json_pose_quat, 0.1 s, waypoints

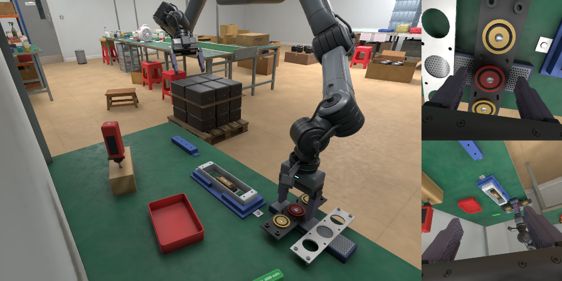R 302 53 312, 11 64 -76, -98 17 0, 94. L 260 613 50, 0 0 -100, 18 -98 0, 74. Base. Camera 686 949 515, -41 -78 -47, -88 47 -2
{"right": {"position": [0.302, 0.053, 0.312], "rotation": [0.264, -0.603, 0.719, 0.225], "gripper": 0.094}, "left": {"position": [0.260, 0.613, 0.050], "rotation": [0.000, -0.996, -0.089, 0.000], "gripper": 0.074}, "base": [0.000, 0.000, 0.000]}

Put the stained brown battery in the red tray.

{"right": {"position": [0.303, 0.054, 0.312], "rotation": [0.267, -0.601, 0.718, 0.227]}, "left": {"position": [0.273, 0.594, 0.080], "rotation": [0.002, -0.995, -0.096, 0.003], "gripper": 0.034}}
